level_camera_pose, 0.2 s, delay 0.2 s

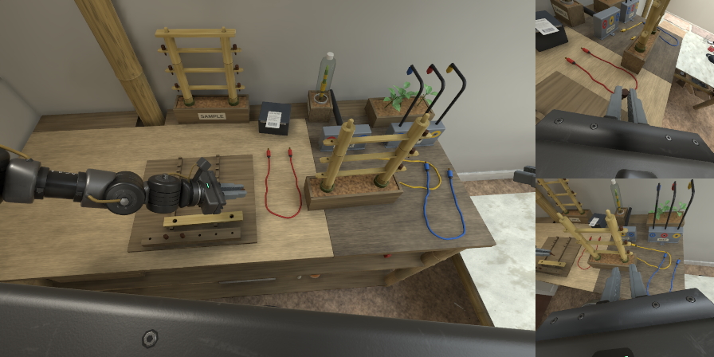R 481 398 264, -32 62 72, 91 0 41, 17. L -78 629 364, 78 53 34, 41 -3 -91, 12. Base. Head 5 57. Camera 795, 0 84 54, 100 0 0
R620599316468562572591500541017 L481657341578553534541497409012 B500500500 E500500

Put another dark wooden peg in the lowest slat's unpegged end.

L504652349581556518522499402000
